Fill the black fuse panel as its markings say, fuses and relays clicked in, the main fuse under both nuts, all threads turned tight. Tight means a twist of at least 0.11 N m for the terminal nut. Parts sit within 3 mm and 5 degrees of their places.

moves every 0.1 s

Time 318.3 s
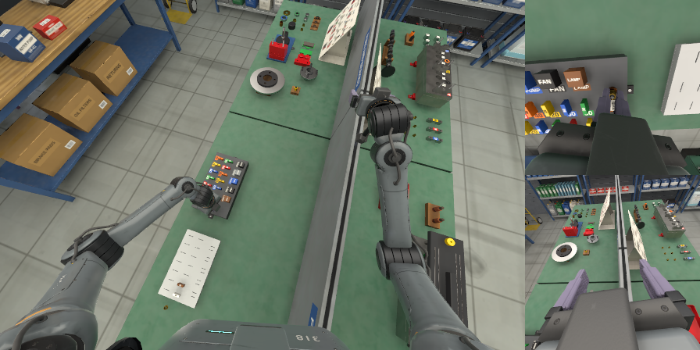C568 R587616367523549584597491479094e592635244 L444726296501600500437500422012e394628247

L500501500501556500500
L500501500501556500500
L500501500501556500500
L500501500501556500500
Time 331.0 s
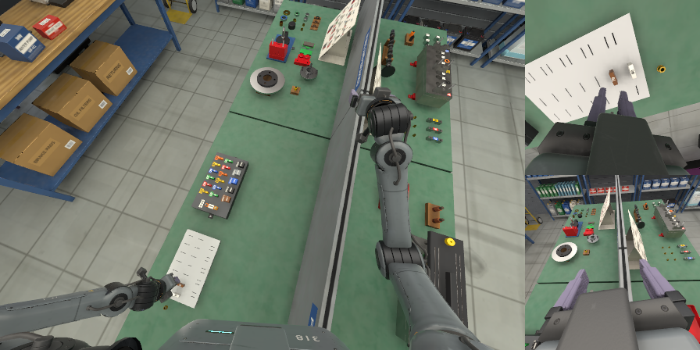C568 R587616367523549584597491479094e592635244 L408725216500600499423500437024e359593214

L476506447500467500500
L478507454500471500500
L483507463500477500500
L490509476500485500500
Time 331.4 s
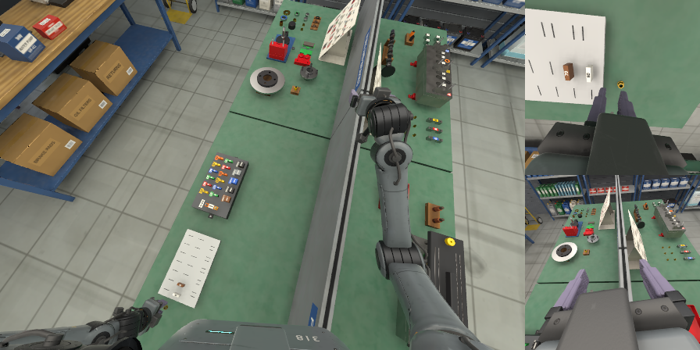C568 R587616367523549584597491479094e592635244 L398727194500600500460500408024e358593209

L496512488500493500500
L499512497500497500500
L500508500
L500504500
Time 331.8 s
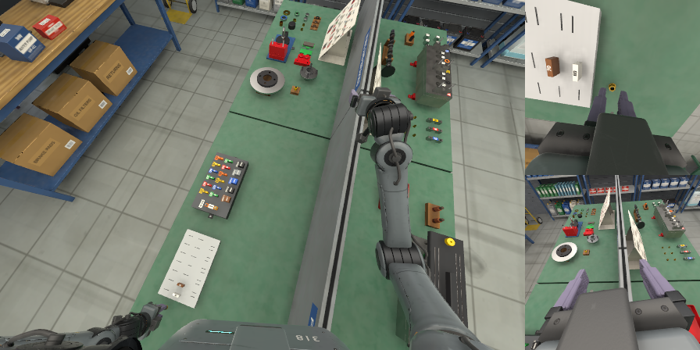C568 R587616367523549584597491479094e592635244 L396732189500600500470500405024e360597207

hold
hold
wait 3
L500500500500498500500
L500500500500495500500
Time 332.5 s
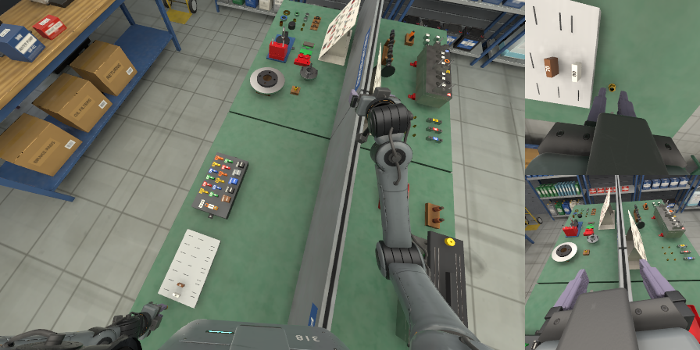C568 R587616367523549584597491479094e592635244 L396733189500600500471500404024e360597207

L499500500500488500500
L499500501500481500500
L499501501500479500500
L499503501500481500500e501503502
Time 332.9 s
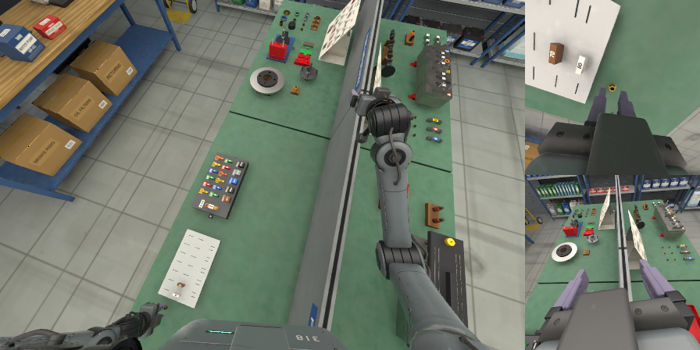C568 R587616367523549584597491479094e592635244 L396733189500600500495500400024e360597206

L499509500500487500500
L500515501500493500500
L501517500
L500515500
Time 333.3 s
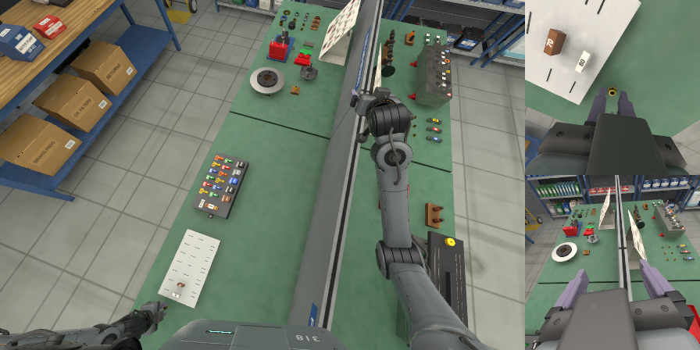C568 R588616367523549584597491479094e592635244 L396738189500600500509500400024e362601206

L500509500
L500504500
hold
hold
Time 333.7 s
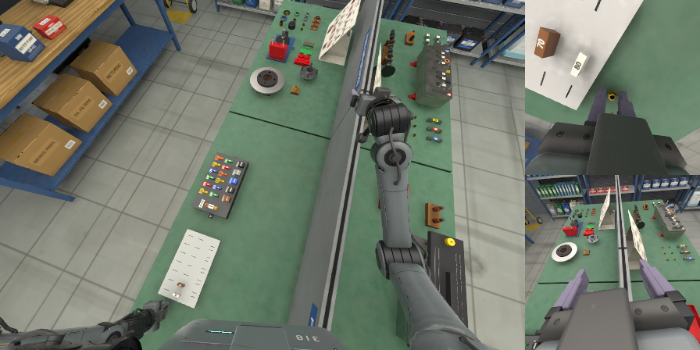C568 R587616367523549584597491479094e592635244 L396741189500600500508500400024e363604206

hold
L500500500500500500476
hold
hold
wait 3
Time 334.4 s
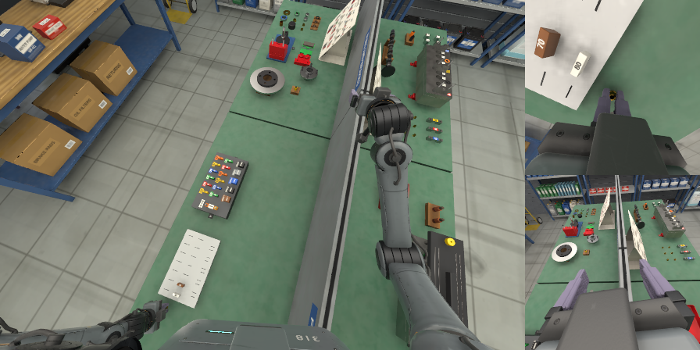C568 R587616367523549584597491479094e592635244 L396741189500600500508500400012e363604206

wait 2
L500498500
L500494500
L499483500
L500469501500499500500
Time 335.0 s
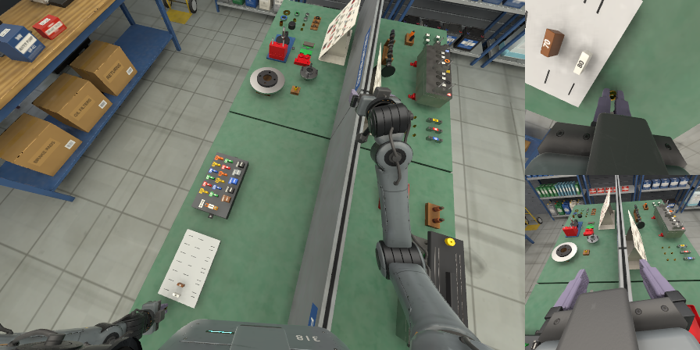C568 R588616367523549584597491479094e592635244 L396737189500600500508500400012e361601206

L502460508500494500500
L506458518500487500500
L511466532500478500500
L516480546500468500500
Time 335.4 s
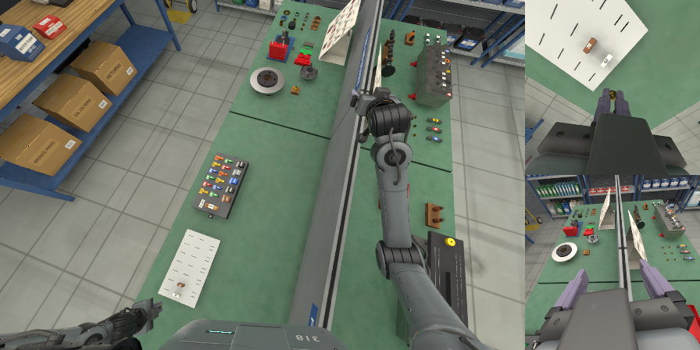C568 R587616367523549584597491479094e592635244 L398721197500600500527500404012e356587210

L519491554500462500500
L520497557500460500500
L519499558500459500500
L519499558500458500500
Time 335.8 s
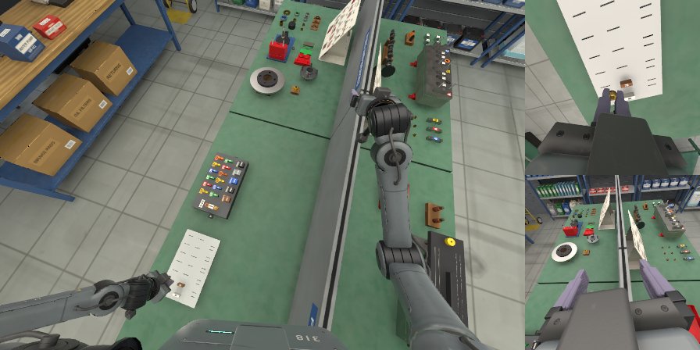C568 R587616367523549584597491479094e592635244 L406718222500600500577500436012e357588215

L519499558500458500500
L519499558500458500500
L519499557500458500500e513528518
L519499557500459500500e516529521
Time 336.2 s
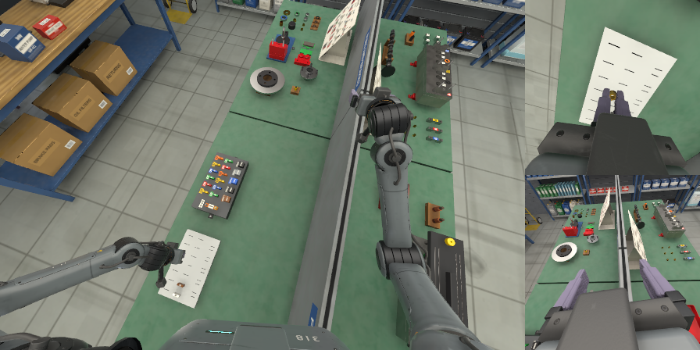C568 R587616367523549584597491479094e592635244 L415718247500600500600500494012e361599221

L519499558500459500500
L519499557500458500500
L519499556500458500500
L519499557500459500500
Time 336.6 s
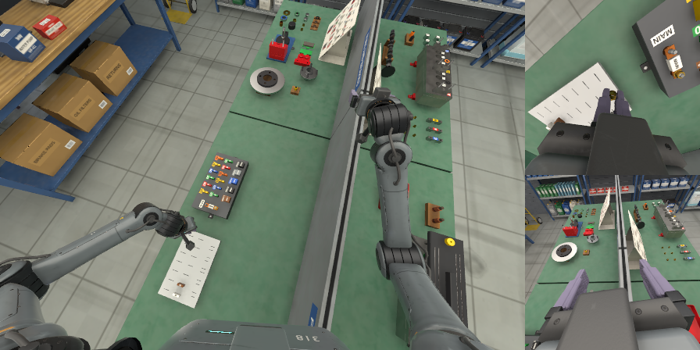C568 R587617367523549584597491479094e592635244 L423717273500600500584500554012e371613231

L518500552500463500500
L515501542500469501500
L512502535500475501500e529524512
L510504531500478500500e533531500
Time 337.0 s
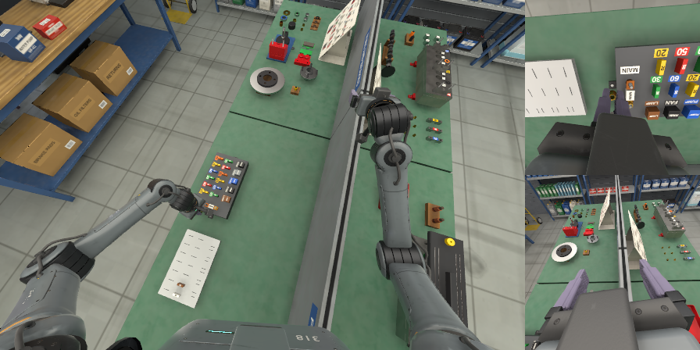C568 R587617367523549584597491479094e592635244 L430718293499600500549500587012e384624240

L508510523500482500500e531528497
L505512515500487500500e522517499
L502508508
hold
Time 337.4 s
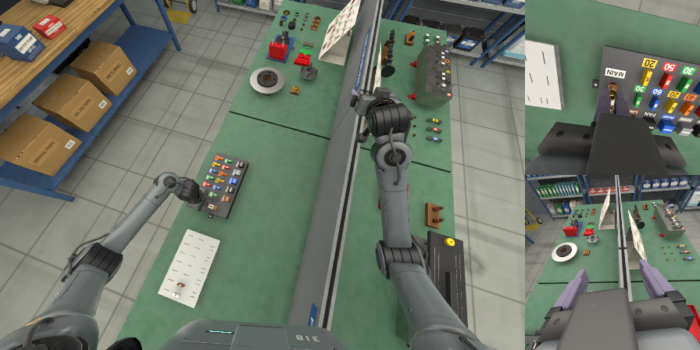C568 R587616367523549584597491479094e592635244 L432721300500600500531500595012e394632239

L499501500
hold
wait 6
L500501500
L500502500
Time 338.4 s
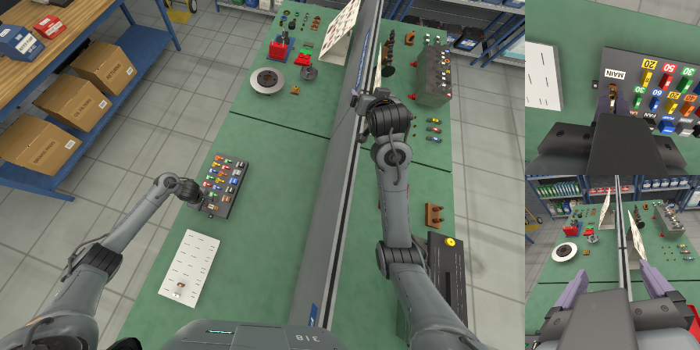C568 R587616367523549584597491479094e592635244 L432722300500600500532500595012e394632239

L500504500e504504496
L500505500e506506494
L501506500e505506495
L500506500e505505496
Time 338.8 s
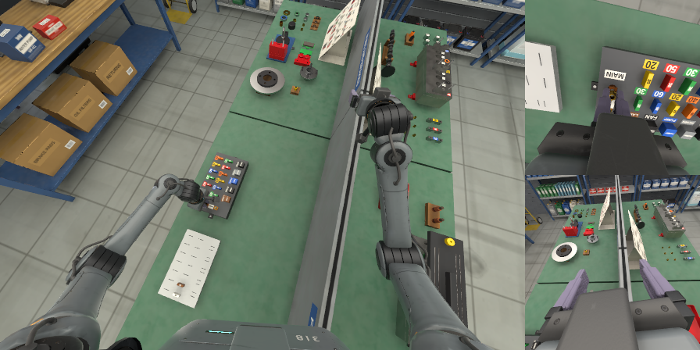C568 R587617367523549584597491479094e592635244 L432724300500600500532500595012e396634238

L500505500e505504496
L500503500e504504496
Le503504496
hold
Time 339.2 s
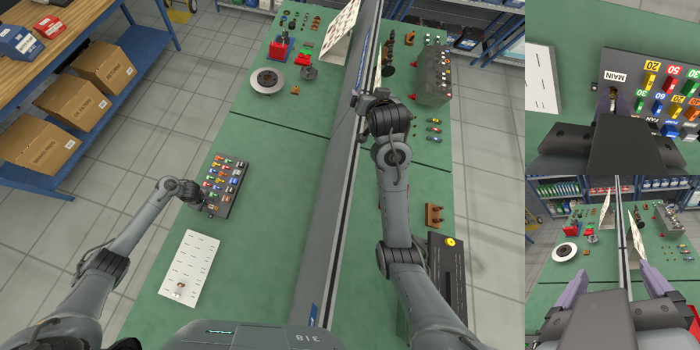C568 R587616367523549584597491479094e592635244 L432725300500600500532500595012e398636236

hold
hold
L500501500500508501500
L500501500500519501500
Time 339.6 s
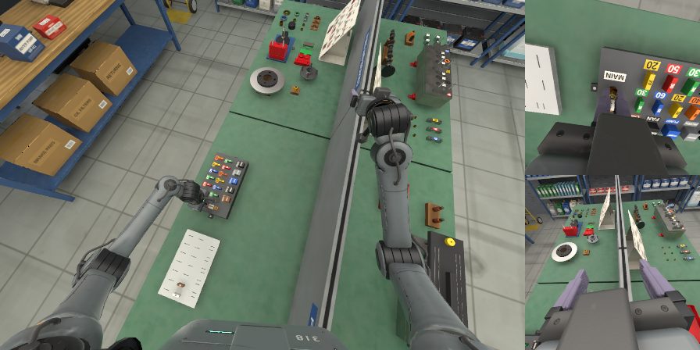C568 R587616367523549584597491479094e592635244 L432725300500600500536500593012e397635236

L500501500500534500500
L500501500500547500500
L500501500500553500500
L500501500500555500500
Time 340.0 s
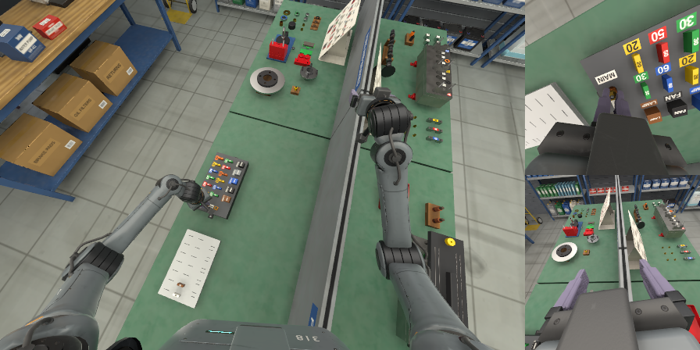C568 R587616367523549584597491479094e592635244 L432725300500600500584500554012e394631240

L501501500500555500500
L501501500500555500500
L501501500500554500500
L501501500500554500500e494486515
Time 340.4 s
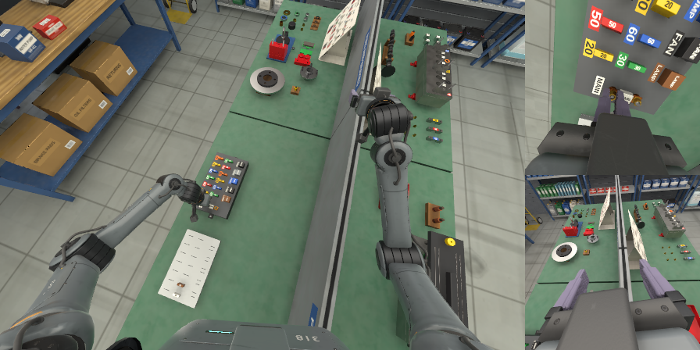C568 R587616367523549584597491479094e592635244 L432725300500600500597500474012e390626245

L501501500500555501500
L501501500500555501500
L501501500500554500500
L501501500500554500500
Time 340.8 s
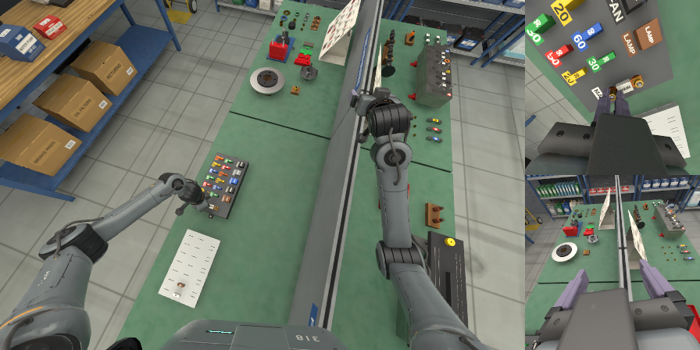C568 R587617367523549584597491479094e592635244 L432725300500600500546500411012e388621251

L501501500500555500500
L501501500500555500500
L501501500500554501500
L501501499500554501500
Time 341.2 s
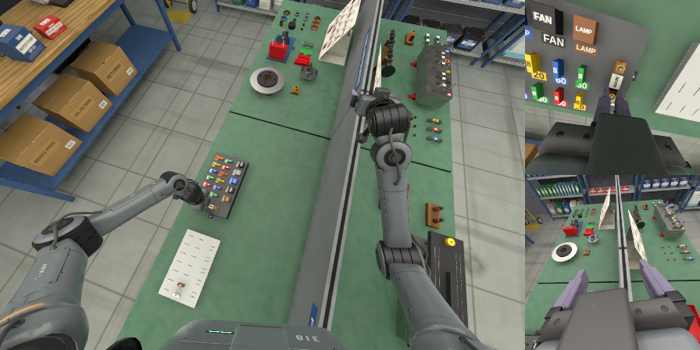C568 R587617367523549584597491479094e592635244 L432725300500600500466500406012e387616255

L500501499500554500500
L500501499499555500500
L500501499499555500500
L500501500500554500500e502488513
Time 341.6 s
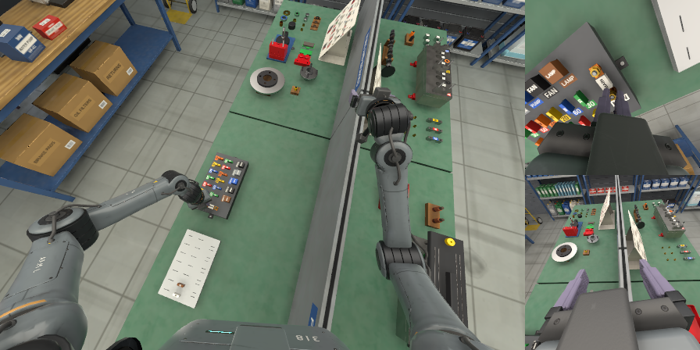C568 R587616367523549584597491479094e592635244 L432725300500600500408500461012e387612259

L500501500500554500500
L500501500500554500500
L500501500500555501500
L500501500500555501500
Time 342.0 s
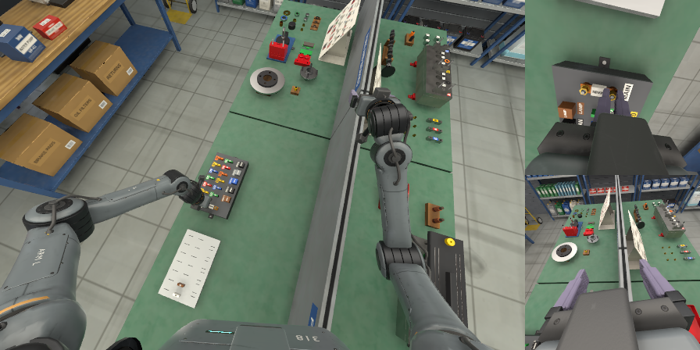C568 R587617367523549584597491479094e592635244 L432726300500600500409500542012e388607265

L500501500500554500500
L500501500500554500500
L500501500500555500500
L500501500500554501500
